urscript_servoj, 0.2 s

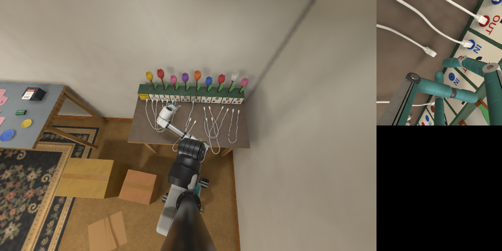R joints -12 17 23 115 -17 -93 64, 301 -656 917, 6 -64 -76, 7 -76 65, 40, tips 0 54 154, 11 6 199, -12 7 199. Torso joints 489. Base. Head -72 66. Camera -8 -66 1991, 12 -38 -92, -95 -31 0
servoj([-0.2077, 0.3003, 0.4015, 2.0049, -0.2894, -1.6224, 1.1166])
rq_move(196)
set_thumb([0.000, 0.054, 0.154])
set_index([0.011, 0.006, 0.199])
set_middle([-0.012, 0.007, 0.199])
set_torso([0.489])
set_base([0.000, 0.000, 0.0000])
set_head([-1.2604, 1.1510])

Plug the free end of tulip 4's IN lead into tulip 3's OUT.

rq_move(187)
set_thumb([0.000, 0.053, 0.154])
set_index([0.016, 0.009, 0.200])
set_middle([-0.016, 0.009, 0.199])
